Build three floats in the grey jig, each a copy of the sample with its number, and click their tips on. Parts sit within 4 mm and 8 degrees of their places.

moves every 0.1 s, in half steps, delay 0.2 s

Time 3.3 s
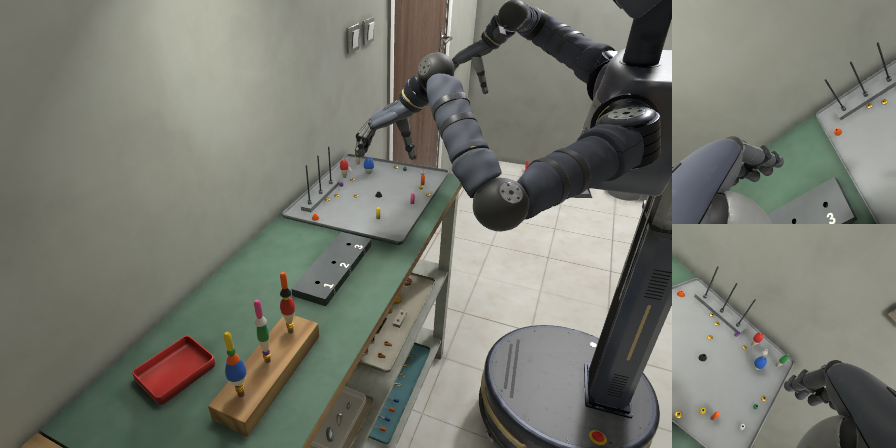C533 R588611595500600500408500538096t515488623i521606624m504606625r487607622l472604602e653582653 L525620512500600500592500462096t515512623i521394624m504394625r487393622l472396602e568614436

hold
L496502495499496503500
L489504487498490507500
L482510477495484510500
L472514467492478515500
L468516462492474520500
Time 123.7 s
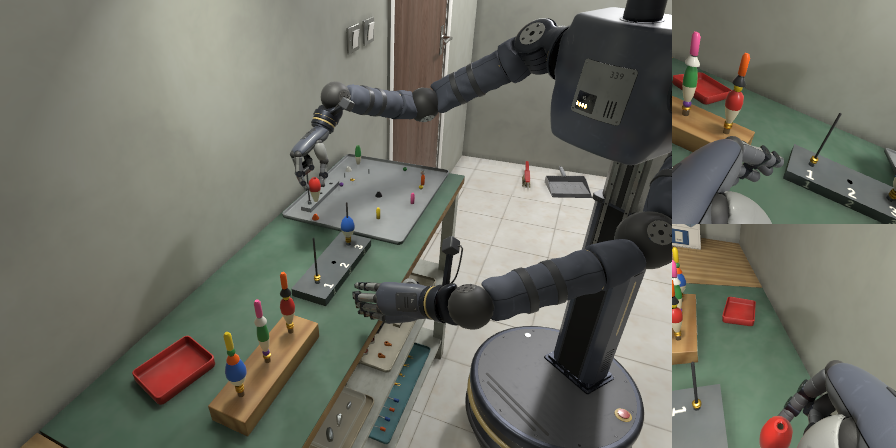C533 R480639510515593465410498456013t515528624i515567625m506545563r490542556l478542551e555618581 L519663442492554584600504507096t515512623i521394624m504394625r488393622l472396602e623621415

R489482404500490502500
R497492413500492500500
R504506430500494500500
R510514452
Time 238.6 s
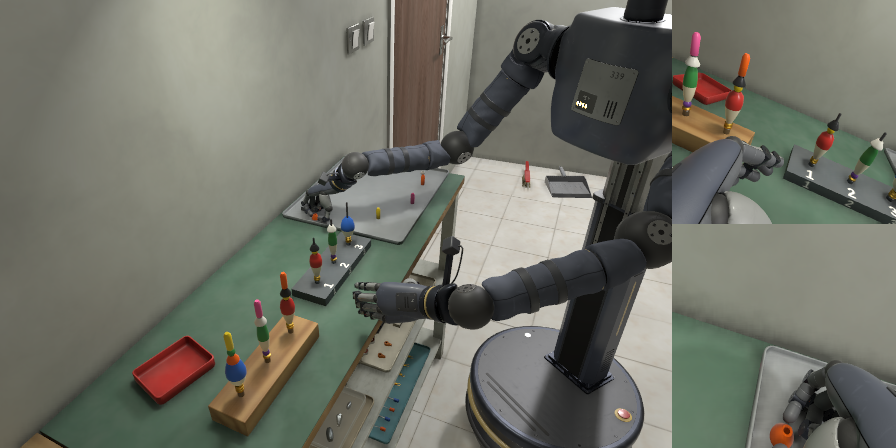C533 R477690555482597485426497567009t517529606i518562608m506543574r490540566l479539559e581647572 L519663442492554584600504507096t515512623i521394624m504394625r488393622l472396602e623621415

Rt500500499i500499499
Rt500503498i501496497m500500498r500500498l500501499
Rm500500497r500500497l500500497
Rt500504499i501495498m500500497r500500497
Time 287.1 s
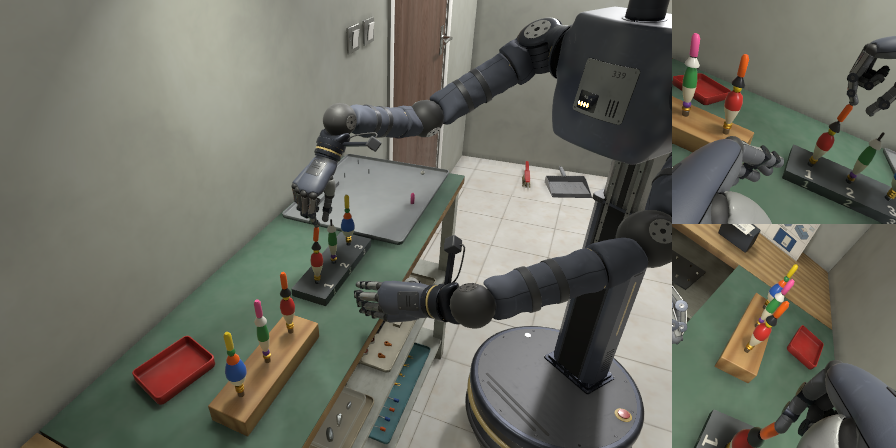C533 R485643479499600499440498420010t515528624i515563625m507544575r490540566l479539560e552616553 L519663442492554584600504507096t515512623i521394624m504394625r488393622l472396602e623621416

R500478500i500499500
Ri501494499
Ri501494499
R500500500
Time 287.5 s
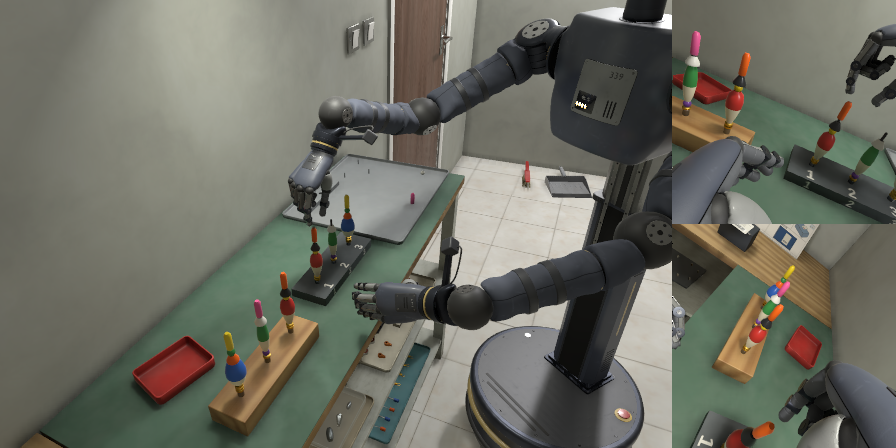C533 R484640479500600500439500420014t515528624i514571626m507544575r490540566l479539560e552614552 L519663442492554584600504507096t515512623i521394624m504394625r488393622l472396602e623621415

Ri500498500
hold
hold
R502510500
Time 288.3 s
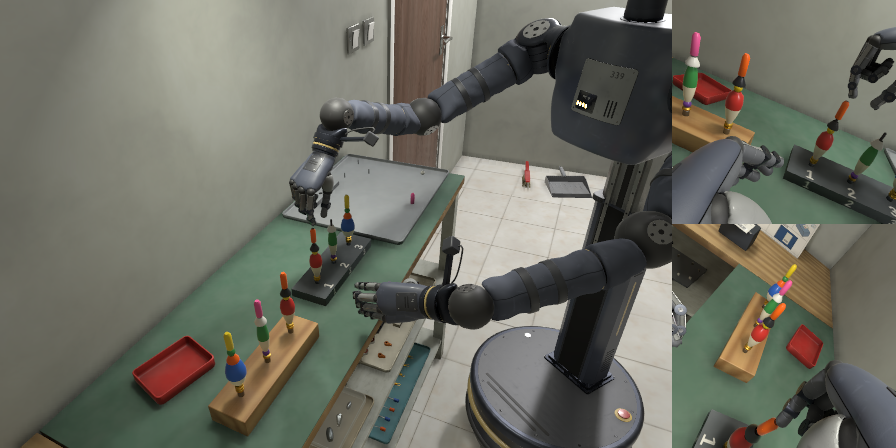C533 R484642479500600500439500420011t515528624i515565626m507544574r490540566l479539560e552615552 L519663442492554584600504507096t515512623i521394624m504394625r488393622l472396602e623621415

R503522504
R501534506
R501546508i499504501
R501540506
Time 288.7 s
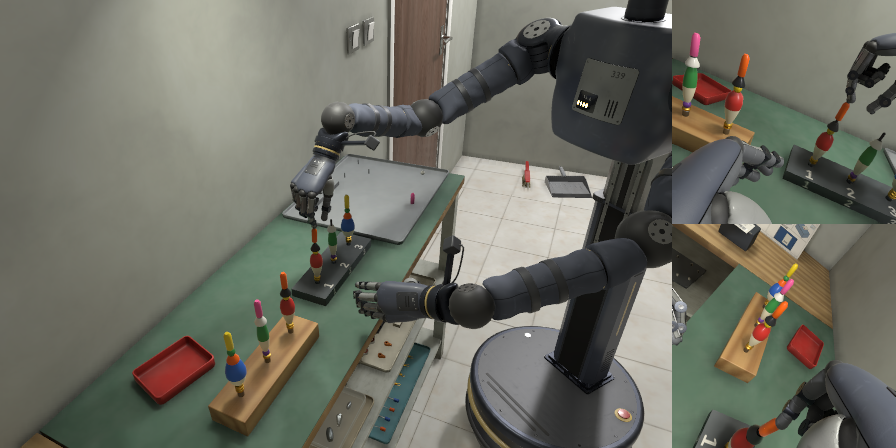C533 R485643479499600498440498420009t515528624i516562625m507544574r490540566l479539560e553617553 L519662442492554584600504507096t515512623i521394624m504394625r488393622l472396602e623621415

R499532506i499509502
R496514503i498510502
R494492499i498512503
R493476497i498510502
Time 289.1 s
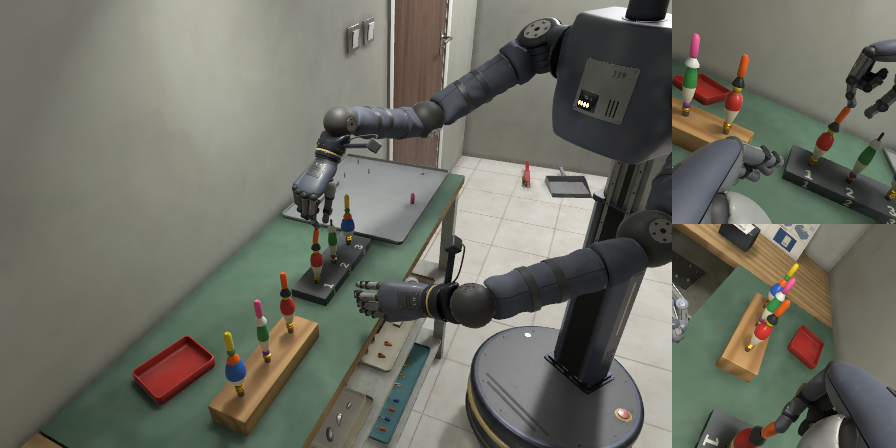C533 R485645479499600498440498420009t515528624i516560624m507544575r490540566l479539560e553617553 L520662442492554584600504507096t515512623i521394624m504394625r488393622l472396602e623621416

R498468498i499504501
R504476499i501497499
Ri501495499
R500498500
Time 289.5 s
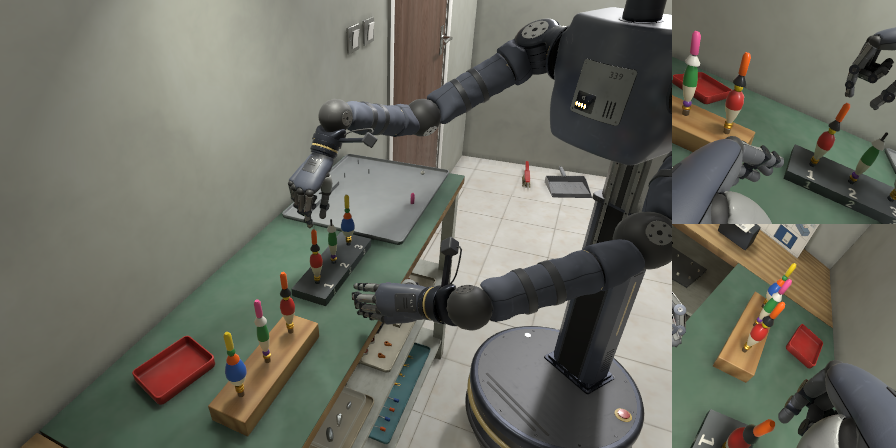C533 R484640479500600500439500420014t515528624i514571626m507544575r490540566l479539560e552614552 L519663442492554584600504507096t515512623i521394624m504394625r488393622l472396602e623621415

Ri500498500
hold
Ri500499500
R508492509500498500500
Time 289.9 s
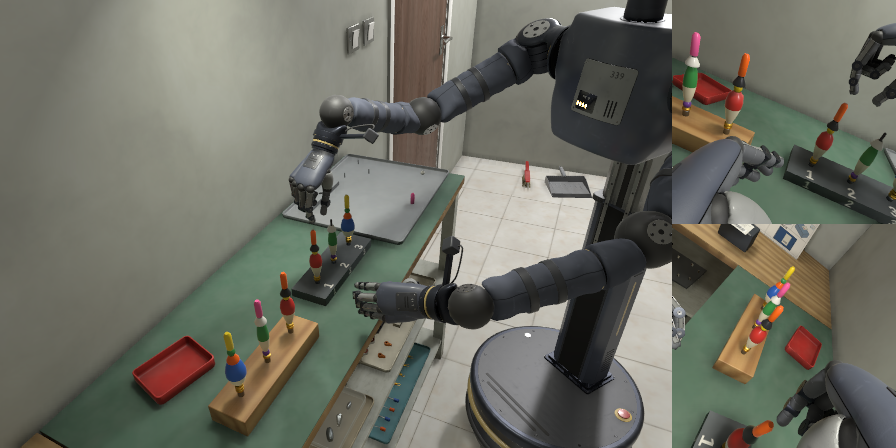C533 R484640479500600500439500420012t515528624i515566625m507544574r490540566l479539560e552614552 L519663442492554584600504507096t515512623i521394624m504394625r488393622l472396602e623621415

R516482521500492500500
R530484543500488500500e501512553
R549496566500482500500
R560508583500478500500
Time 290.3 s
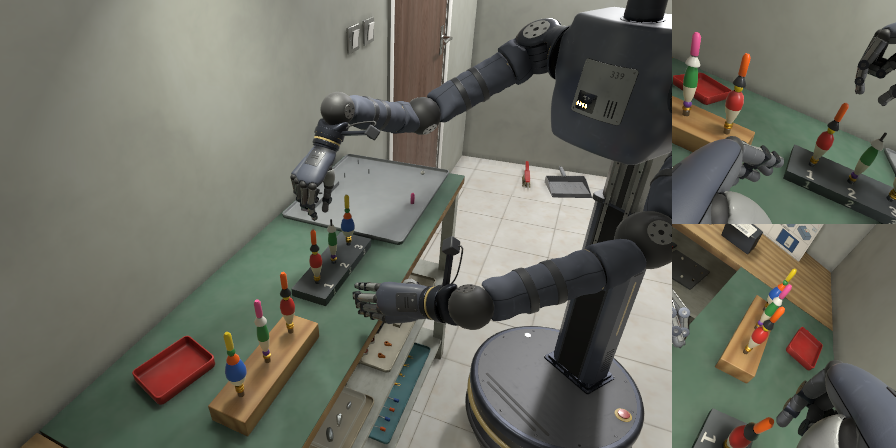C533 R487637482500600500443500418012t515528624i515566625m507544574r490540566l479539560e552616558 L519663442492554584600504507096t515512623i521394624m504394625r488393622l472396602e623621415

R563516588500480498500
R562522586500480498500
R560526585500480498500
R560528585500480498500
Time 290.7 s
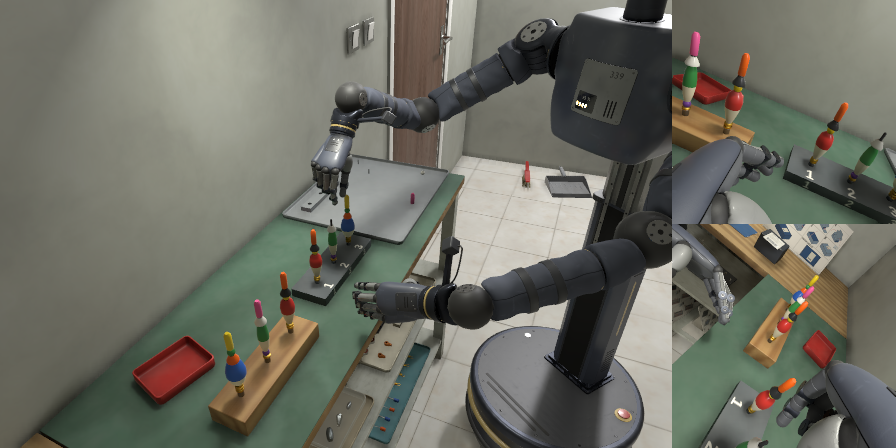C533 R499639500499600500455499411012t515528624i515566625m507544574r490540566l479539560e558623579 L519663442492554584600504507096t515512623i521394624m504394625r488393622l472396602e623621415

R562528584500480498500
R562528584500480498500
R560528585500480498500
R560528585500480498500
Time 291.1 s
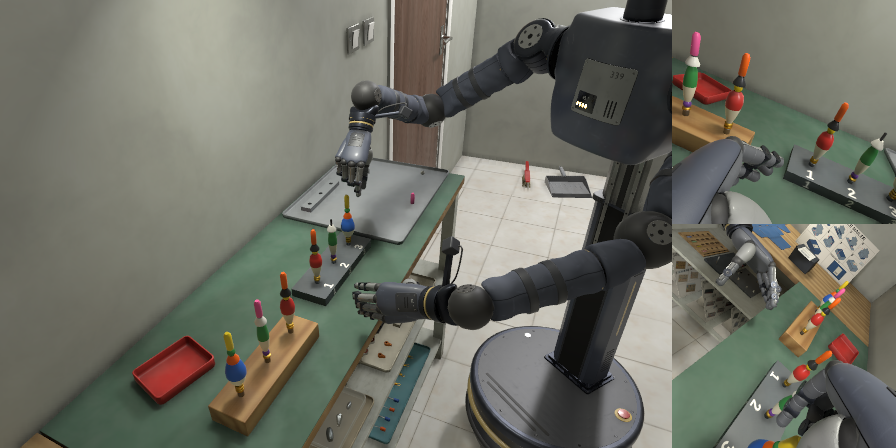C533 R513645518499600499469499405012t515528624i515566625m507544574r490540566l479539560e569625600 L519663442492554584600504507096t515512623i521394624m504394625r488393622l472396602e623621415

R562528584500480500500
R562528584500480500500
R560528585500480498500e568472571
R560528585500480498500e572474560
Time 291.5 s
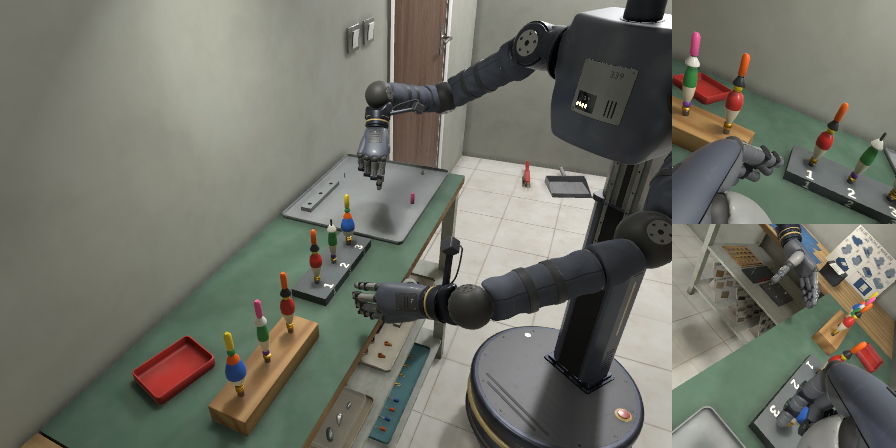C533 R526651537499600499484498401012t515528624i515566625m507544574r490540566l479539560e583621619 L519663442492554584600504507096t515512623i521394624m504394625r488393622l472396602e623621415

R560528585500480498500e574480552
R560530583500480498500
R560536583500480498500
R552544572500480500500
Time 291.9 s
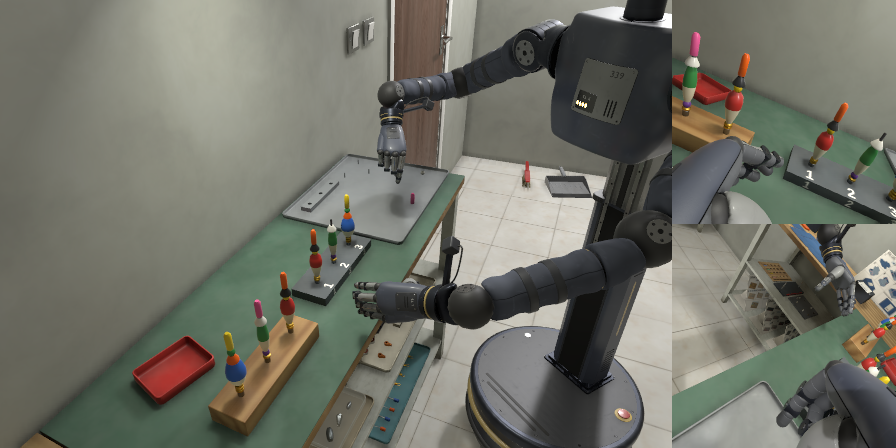C533 R540657556500600498499498400012t515528624i515566625m507544574r490540566l479539560e600617631 L519663442492554584600504507096t515512623i521394624m504394625r488393622l472396602e623621415

R538558550502484500500
R522564531502490498500
R508558513
R500538502
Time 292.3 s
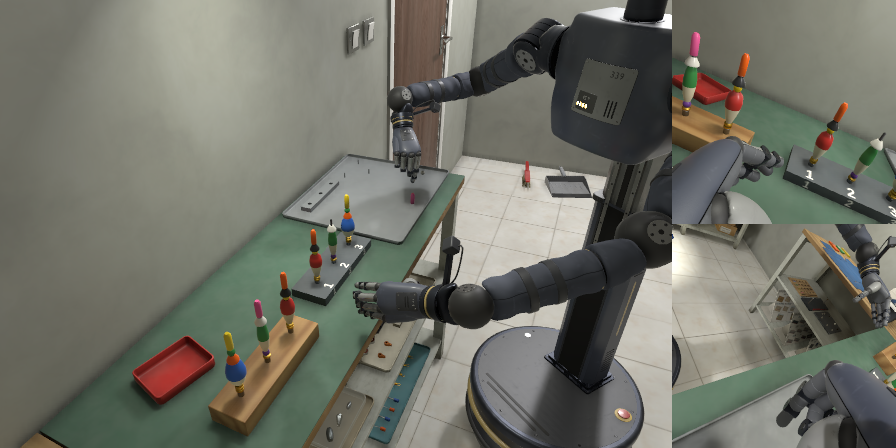C533 R550668569500600497512497401012t515528624i515566625m507544574r490540566l479539560e612620632 L519663442492554584600504507096t515512623i521394624m504394625r488393622l472396602e623621415

R502516500
hold
hold
hold
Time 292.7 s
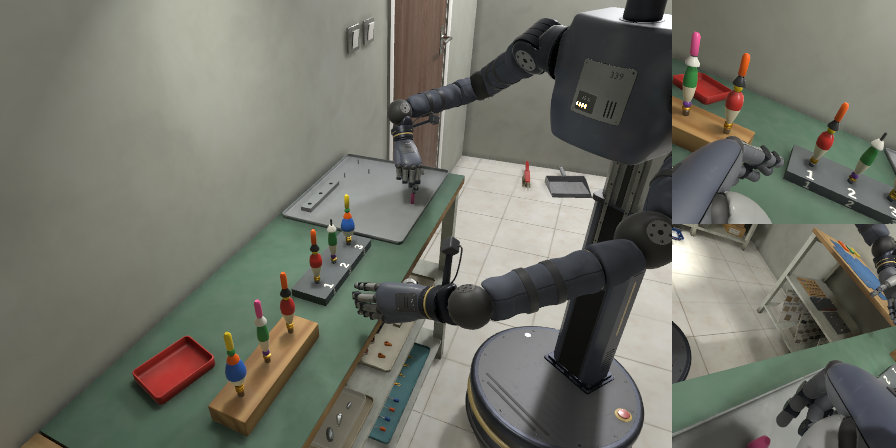C533 R550675570501600497513497401012t515528624i515566625m507544574r490540566l479539560e612621631 L519663442492554584600504507096t515512623i521394624m504394625r488393622l472396602e623621415

R498514500
R500526500
R500532498
R500532498
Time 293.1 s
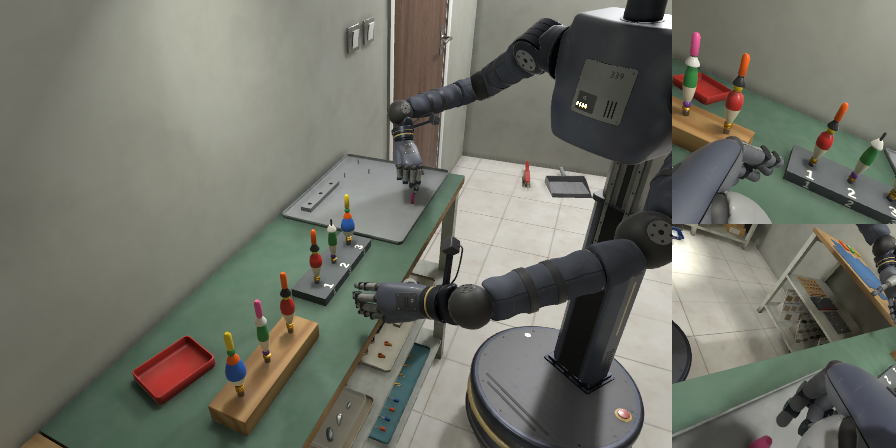C533 R550677570501600497513497401012t515528624i515566625m507544574r490540566l479539560e612622631 L519663442492554584600504507096t515512623i521394624m504394625r488393622l472396602e623621415

R500524500
R502516500
R502508500
R500502500
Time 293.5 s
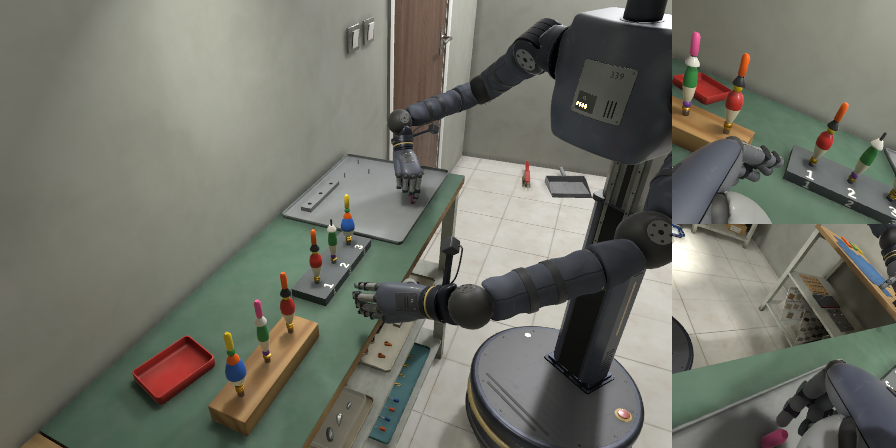C533 R550683570501600497513497401012t515528624i515566625m507544574r490540566l479539560e612624629 L519663442492554584600504507096t515512623i521394624m504394625r488393622l472396602e623621415

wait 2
Rt500504500i500496500
Ri500495500
Rt499504500i500495500
Rt500504500i501494500
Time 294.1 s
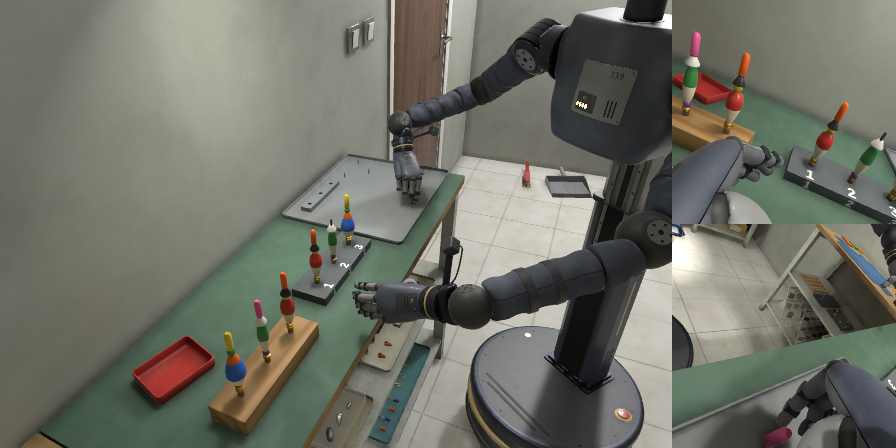C533 R550684570501600497513497401009t515530624i515564626m507544574r490540566l479539560e612624629 L519663442492554584600504507096t515512623i521394624m504394625r488393622l472396602e623621415

Rt500504500i501495500
Rt500504500i501494500
Rt500502499i500496499
Rt501506498i501492497m500500497r500500498l500500498
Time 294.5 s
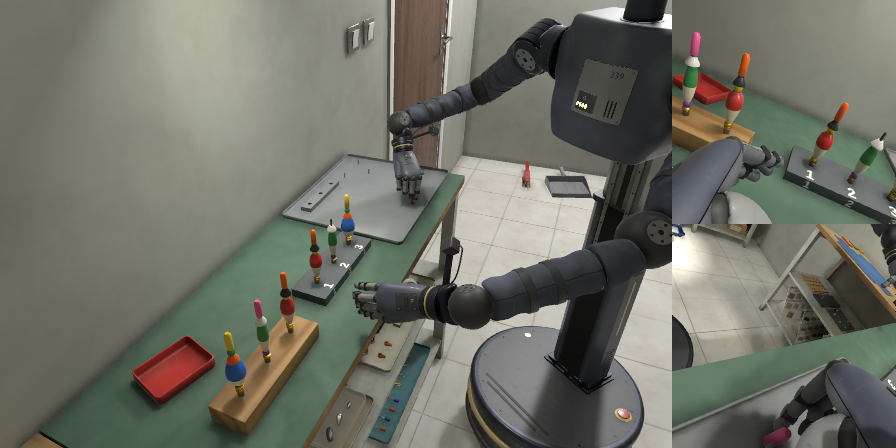C533 R550684570501600497513497401002t515534625i516559626m507544574r490540566l479539560e612624629 L519663442492554584600504507096t515512623i521394624m504394625r488393622l472396602e623621415

R500500500t501508497i501491496r500500497l501500497
R500492500t501510497m500500497r500500497
R500482500m500500497r500500497l501501497
R500474500m500500497r500500497
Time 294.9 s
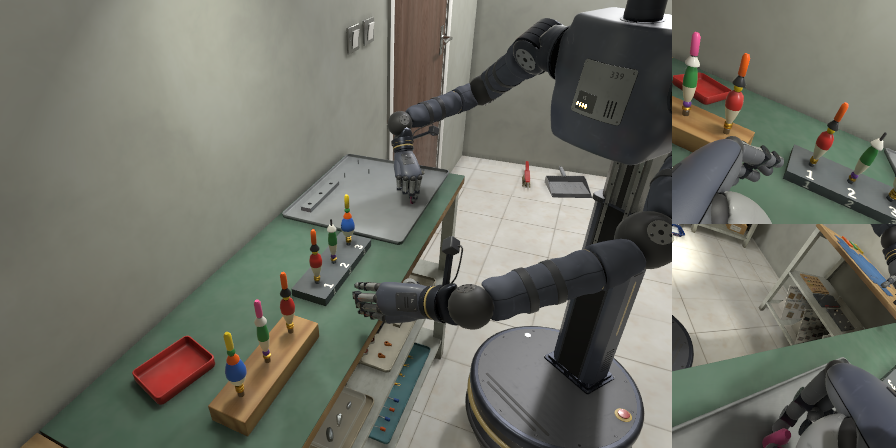C533 R550684570501600497513497401001t515534624i516557625m507544572r490540564l479539557e612624629 L519663442492554584600504507096t515512623i521394624m504394625r488393622l472396602e623621415

R497464496m500500497r500500497l500500498
R487448486500508500500m500500497r500500497l500500498
R472436470500516500500
R455440451500522500500m500500497r500501497l500501498
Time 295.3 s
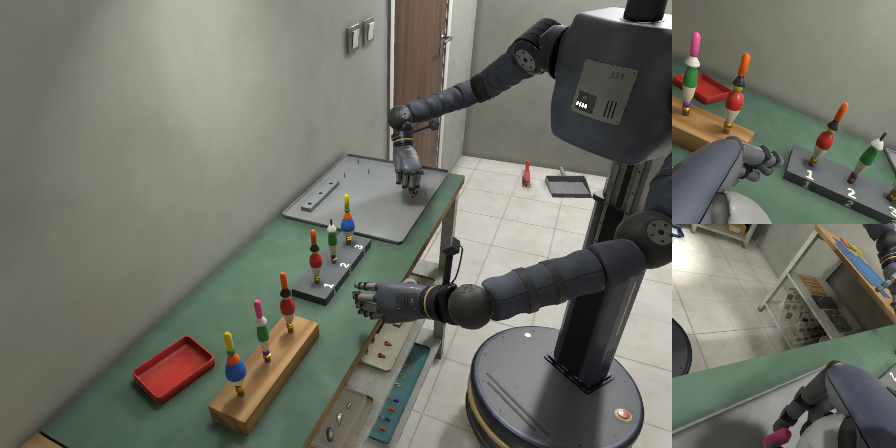C533 R550677569501600497512497401001t515534624i516557625m507544568r490540560l479540555e611622631 L519663442492554584600504507096t515512623i521394624m504394625r488393622l472396602e623621415

R440448438500524500500
R433454433500526500500m500500497l500501498
R433458431500528500500r499501499
R432458429498528500500
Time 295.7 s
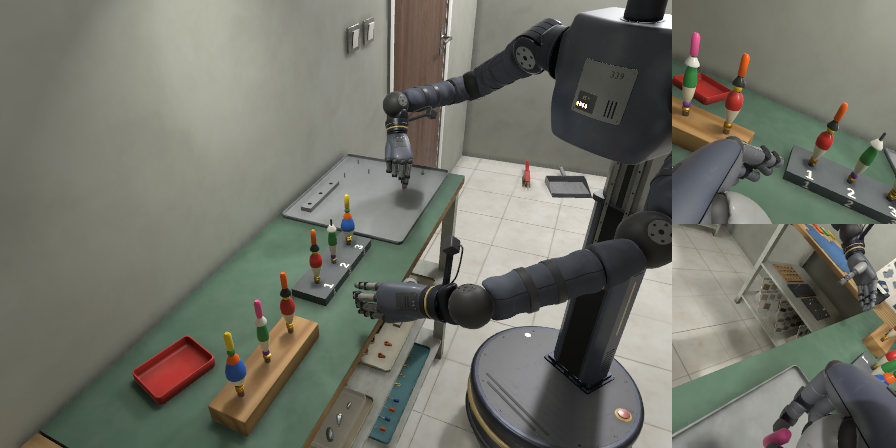C533 R539664558500600498495498400001t515534624i516557625m507544565r490541557l479541552e598620628 L519663442492554584600504507096t515512623i521394624m504394625r488393622l472396602e623621415

R432458429498526502500
R432460429500526502500m500501499r500502499
R432460429500528502500
R430460429498528502500
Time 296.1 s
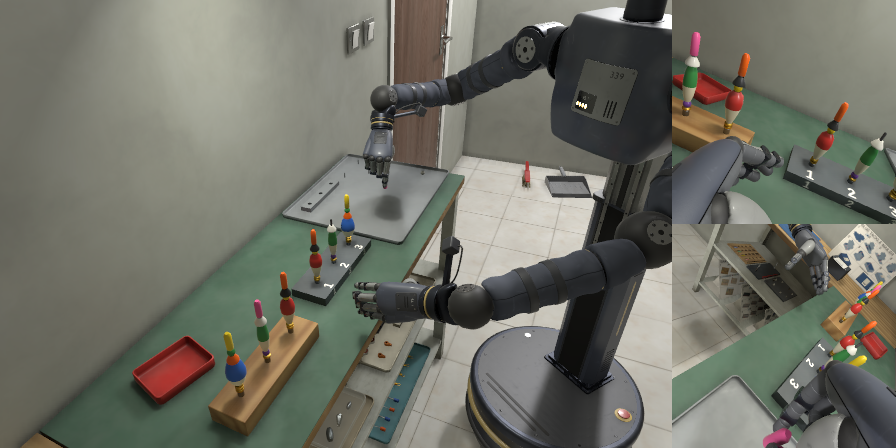C533 R524655542500600498475498403001t515534624i516557625m507544563r490542557l478541551e582622617 L519663442492554584600504507096t515512623i521394624m504394625r488393622l472396602e623621415

R430460427498526500500
R432460427500526500500
R432460429500526502500
R432460429500528502500
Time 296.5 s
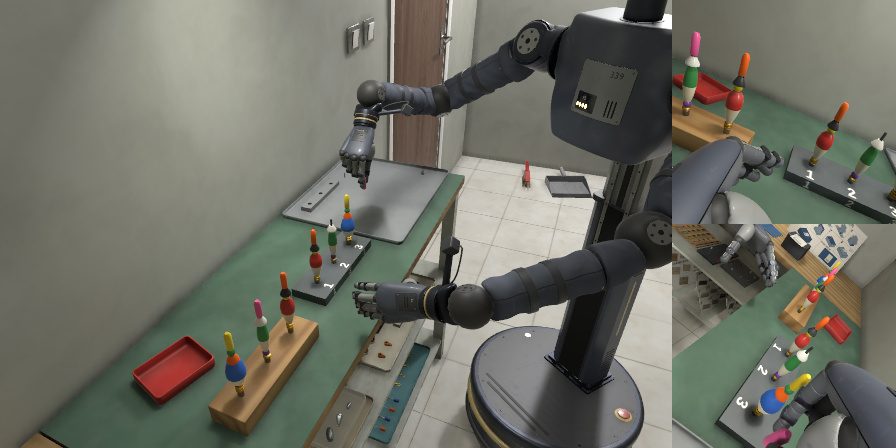C533 R508646527500600498455498410002t515534624i516557625m507545563r490543556l478541551e568624600 L519663442492554584600504507096t515512623i521394624m504394625r488393622l472396602e623621415

R432462427500528502500
R432468427498528502500
R436480428500528502500
R459508442500522502500
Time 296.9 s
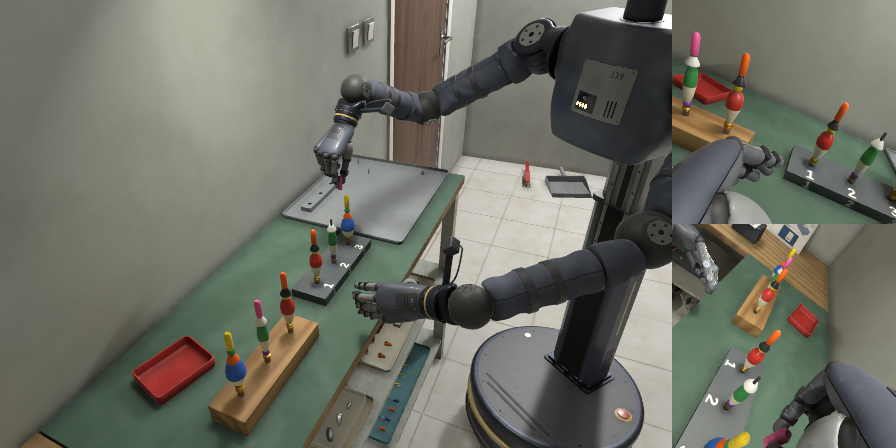C533 R493637511499600498438498422002t515534624i516557625m507545563r490543556l478541551e557620581 L519663442492554584600504507096t515512623i521394624m504394625r488393622l472396602e623621415

R488536457500514502500
R509544470
R518532478
R514518487
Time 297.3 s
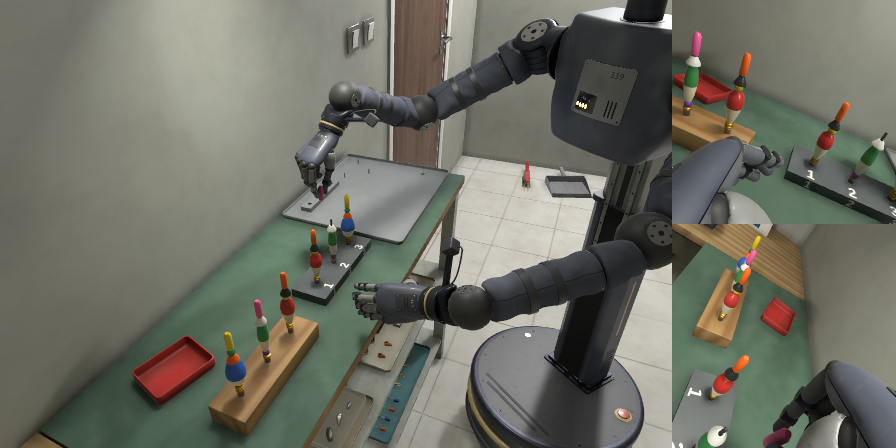C533 R486640499499600499427498432002t515534624i516557625m507545563r490543556l478541551e555621570 L519663442492554584600504507096t515512623i521394624m504394625r488393622l472396602e623621415

R505506495498502500500
hold
R500500500500500500500
R502500500
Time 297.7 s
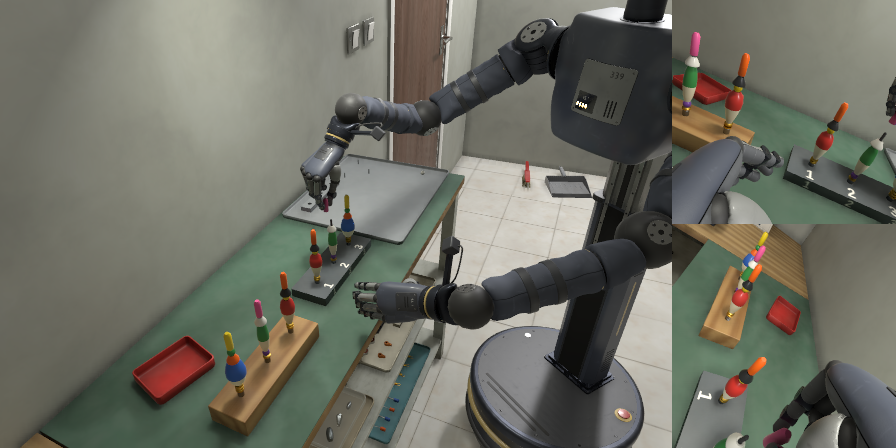C533 R488643497498600498426497432002t515534624i516557625m507545563r490543556l478541551e556623570 L519663442492554584600504507096t515512623i521394624m504394625r488393622l472396602e623621415

R505502495
R510504490
R512506488
R512508488
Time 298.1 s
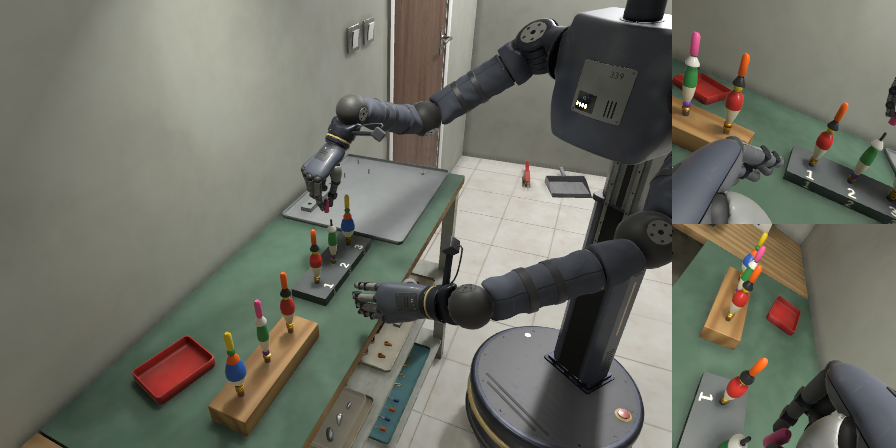C533 R489644495498600498427497432002t515534624i516557625m507545563r490543556l478541551e556623570 L519663442492554584600504507096t515512623i521394624m504394625r488393622l472396602e623621415

R507508493
R504508497
R502510500
R500512500
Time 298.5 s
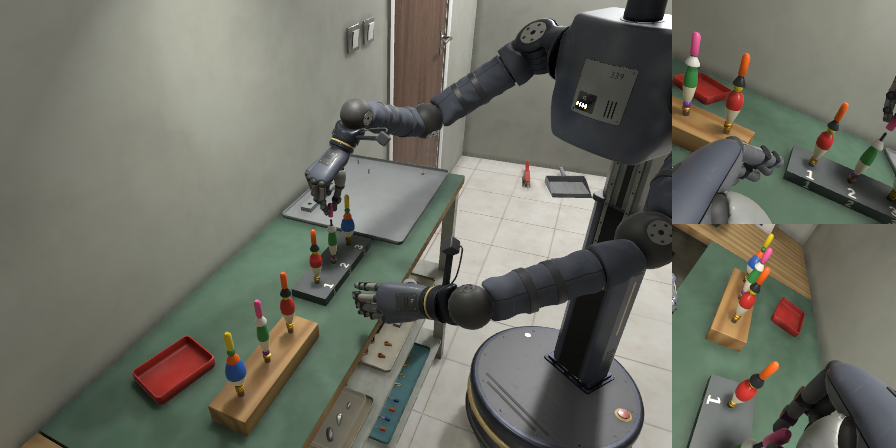C533 R490646494498600498427497432002t515534624i516557625m507545563r490543556l478541551e557624569 L519663442492554584600504507096t515512623i521394624m504394625r488393622l472396602e623621415

R500512500
R500510500
hold
hold
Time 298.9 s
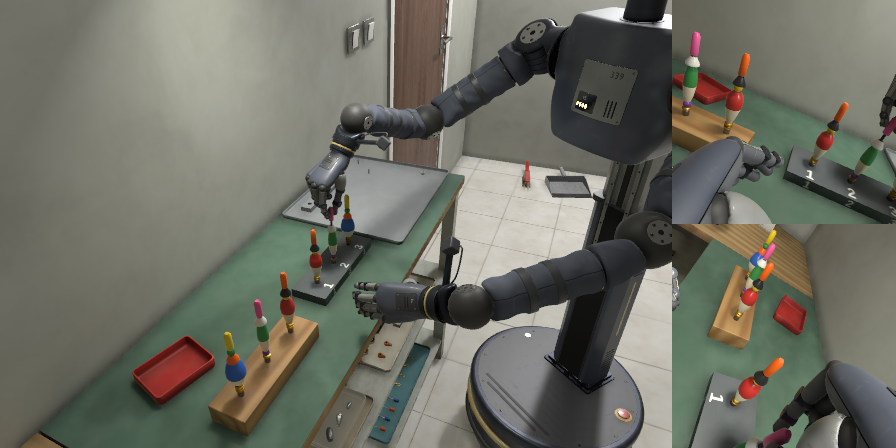C533 R490648494498600498427497432002t515534624i516557625m507545563r490543556l478541551e558625569 L519663442492554584600504507096t515512623i521394624m504394625r488393622l472396602e623621415

hold
Rt502514496i502487496m500500501
R500506500t502519494i503483494
R500510502t502519493i503482493
R500514502i503481492m500500499
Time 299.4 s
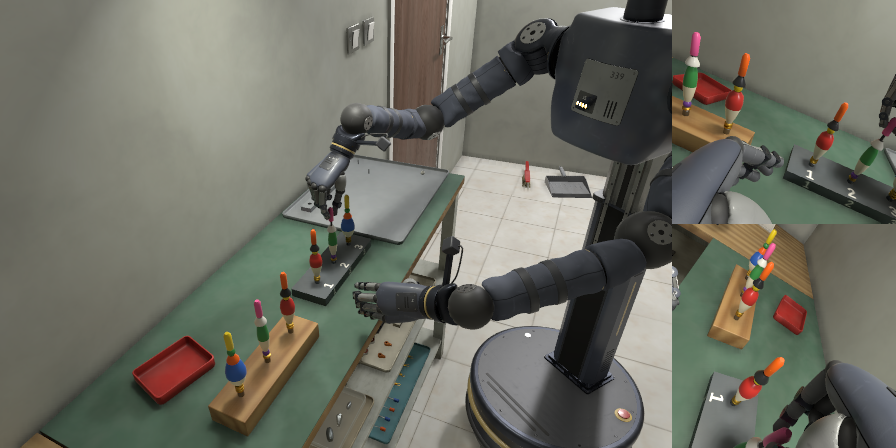C533 R490648494498600498427497432000t515536624i516557626m507545563r490543556l478541551e558625569 L519663442492554584600504507096t515512623i521394624m504394625r488393622l472396602e623621415

R498516500
R498514500
hold
hold
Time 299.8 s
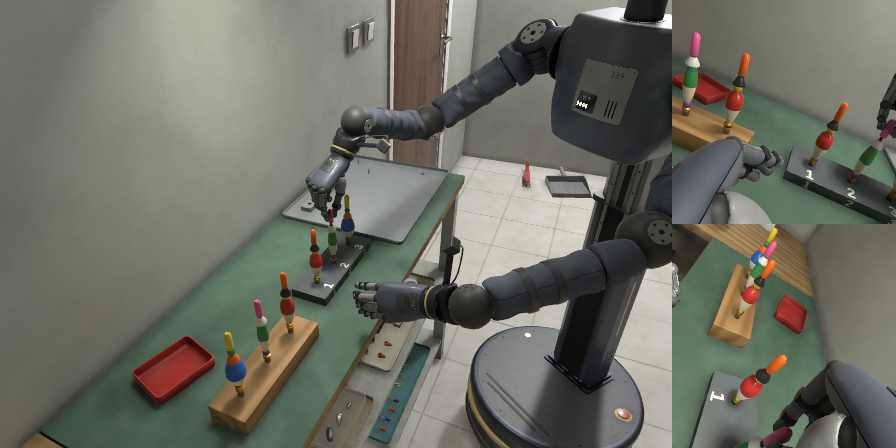C533 R490650494498600498427497432000t515536624i516557626m507545563r490543556l478541551e558626569 L519663442492554584600504507096t515512623i521394624m504394625r488393622l472396602e623621415

R500508500
R500504500
hold
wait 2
Rt501509497i501490497
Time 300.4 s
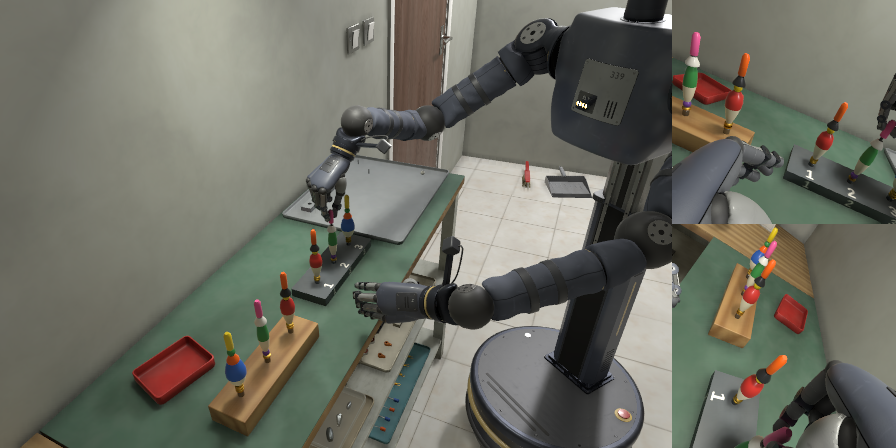C533 R491650494498600498427497432001t515535624i516558626m507545563r490543556l478541551e558626569 L519663442492554584600504507096t515512623i521394624m504394625r488393622l472396602e623621415

Rt500501500i500499500
Rt500499500i500501500
Rt500497500i500502500
Rt500496500i499503500
Rt500494500i499507499m500500502r500499502l500499501
R500498500t500496500m500497504r500500504l501497503
Ri500504500m500499505r500499504l500498505
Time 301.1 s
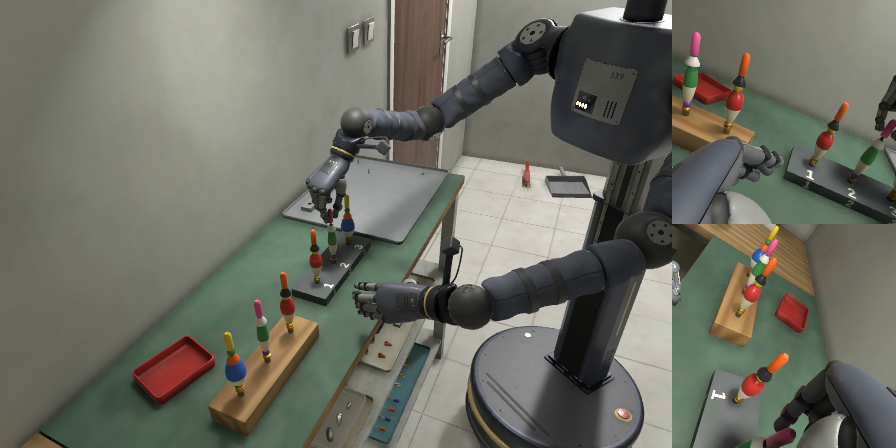C533 R490650494498600498427497432008t515530624i515562626m507545563r490543556l478541551e558626569 L519663442492554584600504507096t515512623i521394624m504394625r488393622l472396602e623621415

Rm500498505r500497504
Rm499500507r500497504l500500502
R500492500r500499505l501500502
R500476500
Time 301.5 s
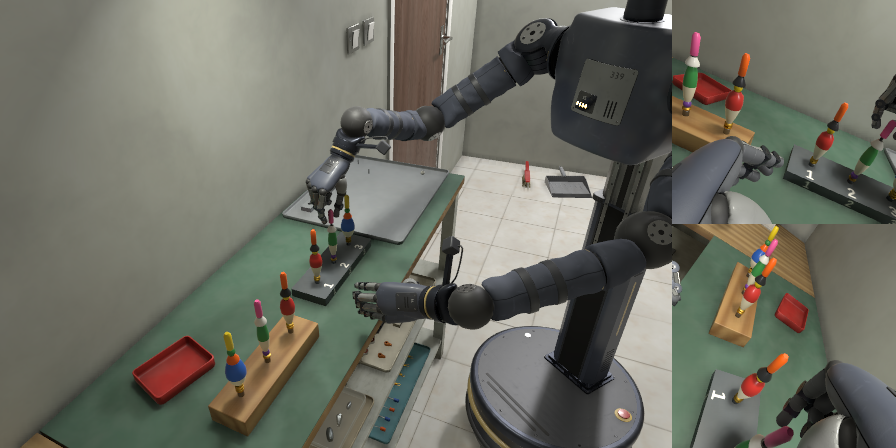C533 R490650494498600498427497432011t515528624i515566626m507542570r490540562l478539556e558626569 L519663442492554584600504507096t515512623i521394624m504394625r488393622l472396602e623621415

R500466502502500500500m500501502r500500502l501500502
R503464504504500497500r500500501l500500502
R510470508503500495500
R517478515
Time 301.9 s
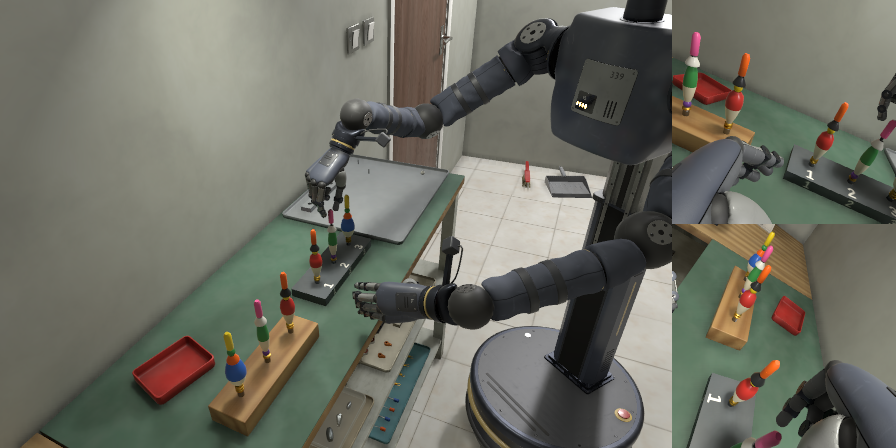C533 R491644494499600499427499432012t515528624i515566626m506543574r490540566l479539558e556623569 L519663442492554584600504507096t515512623i521394624m504394625r488393622l472396602e623621415

R519492517
R514504512
R505512507
R502516502
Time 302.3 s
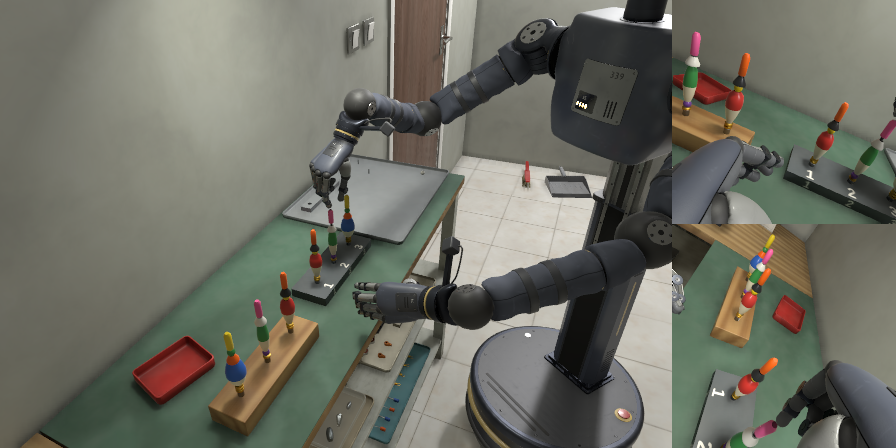C533 R494642497500600500426500432012t515528624i515566626m506544574r490540566l478539559e557624572 L519663442492554584600504507096t515512623i521394624m504394625r488393622l472396602e623621415

R502516500
R502520502
R501528504i499502500
R503540506
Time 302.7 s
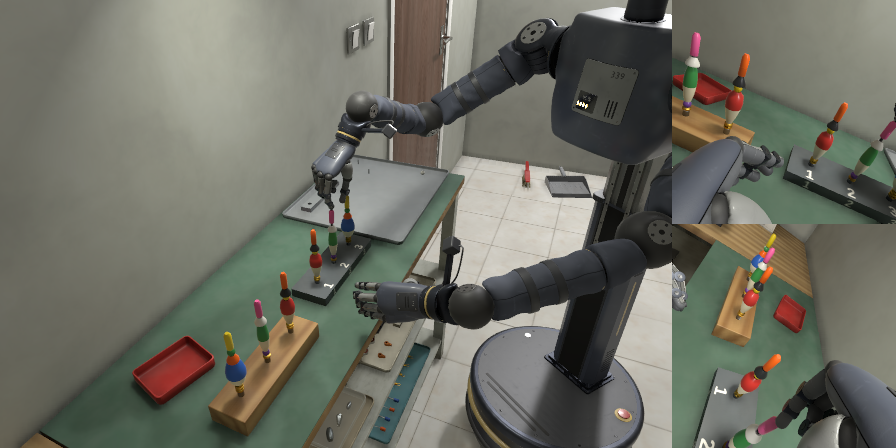C533 R495643497499600499427499432010t515528624i516563625m506544574r490540566l478539559e558625573 L519663442492554584600504507096t515512623i521394624m504394625r488393622l472396602e623621415

R503544506i499505501
Ri498507502
R498522502i498509503
R494500499i498511504
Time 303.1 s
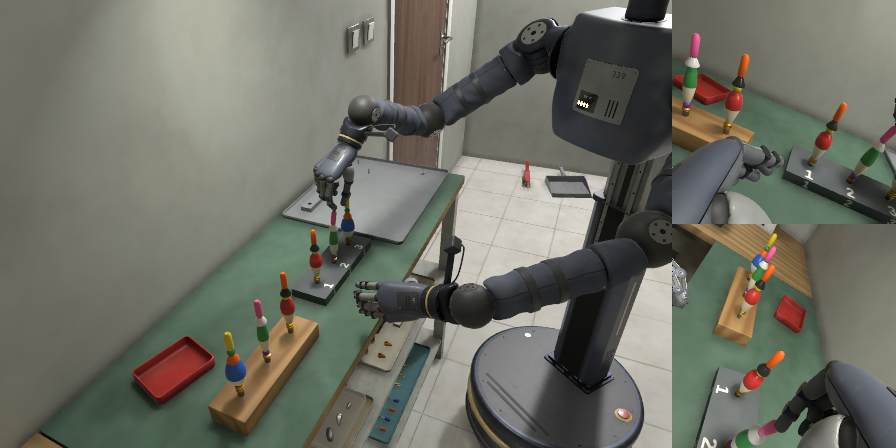C533 R495645498498600498427497432008t515528624i516559623m506544574r490540566l478539559e559626574 L520662442492554584600504507096t515512623i521394624m504394625r488393622l472396602e623621415

R491484497i498512503
R495472497i499508502
R502470498i499500500
R504482499i501495499
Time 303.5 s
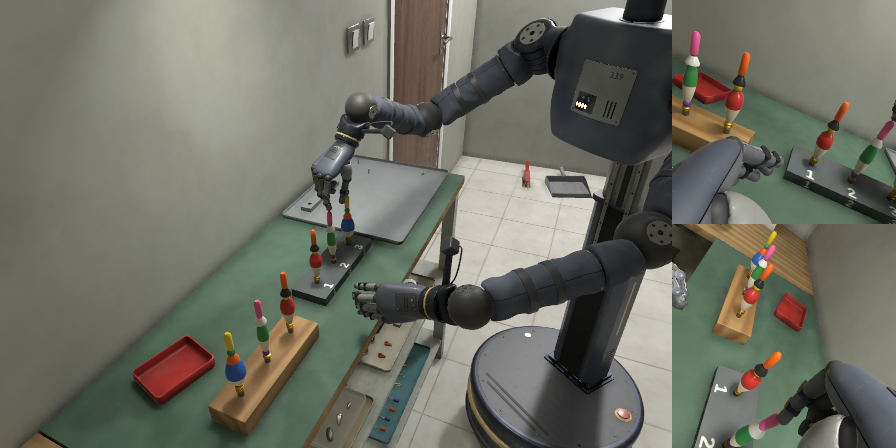C533 R494642497500600500426500432014t515528624i514571627m506544574r490540566l478539559e557624572 L518663442492554584600503507096t515512623i521394624m504394625r488393622l472396602e623621415

hold
hold
hold
Ri500499500
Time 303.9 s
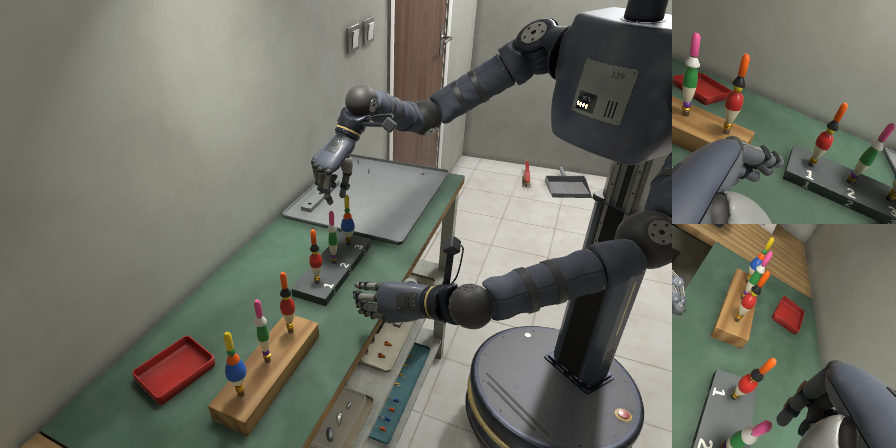C533 R494640497500600500427500432012t515528624i515566626m506544574r490540566l478539559e557623572 L519663442492554584600504507096t515512623i521394624m504394625r488393622l472396602e623621415

hold
hold
hold
R501482508t501492500i500508499
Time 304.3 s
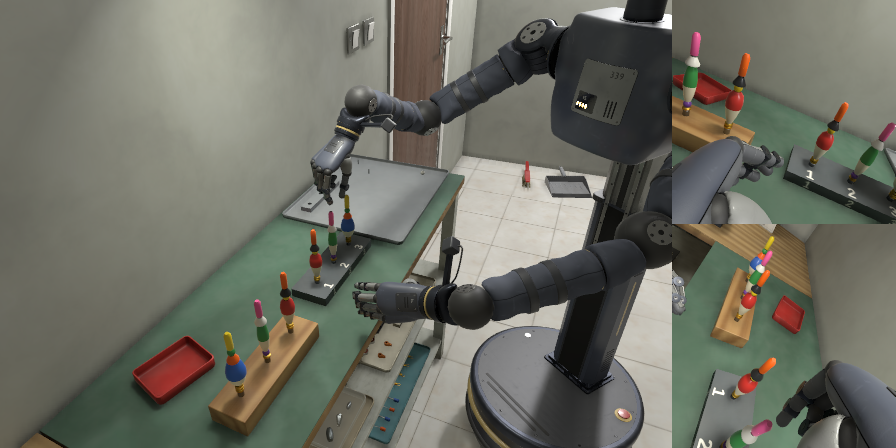C533 R494640497500600500427500432012t515528624i515566626m506544574r490540566l478539559e557623572 L519663442492554584600504507096t515512623i521394624m504394625r488393622l472396602e623621415

R506462521t501484500i500516499
R512448543t500483500i499517500
R520444564
R524450579i500504500
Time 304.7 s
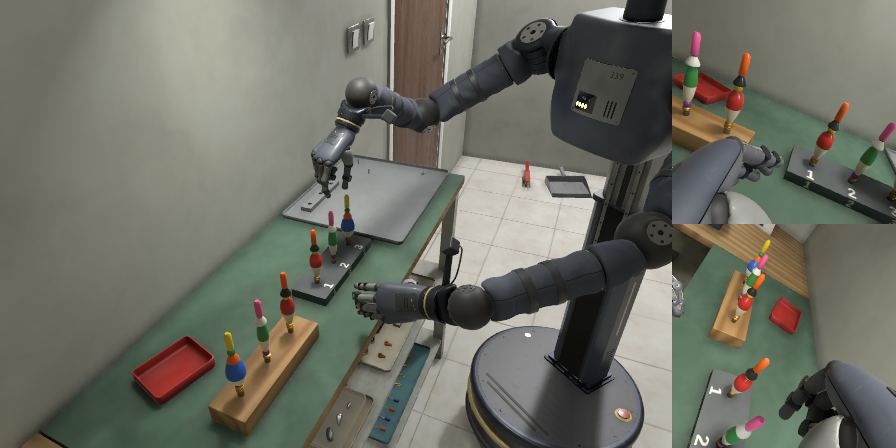C533 R496633502500600500426500432033t515514624i515580625m506544574r490540566l478539559e556621575 L519663442492554584600504507096t515512623i521394624m504394625r488393622l472396602e623621415

R523460581
R518472566
R512480545
R508490521
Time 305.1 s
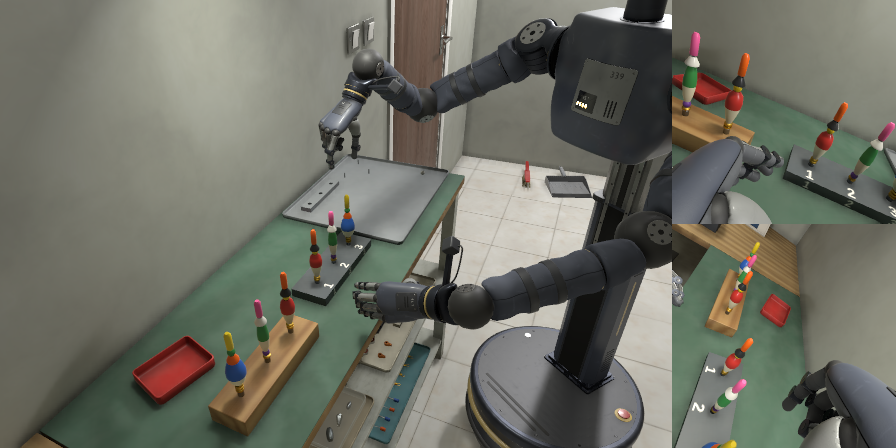C533 R500623519499600500426499432039t515509624i515584625m506544574r490540566l478539559e558619588 L519663442492554584600504507096t515512623i521394624m504394625r488393622l472396602e623621415

hold
hold
hold
hold
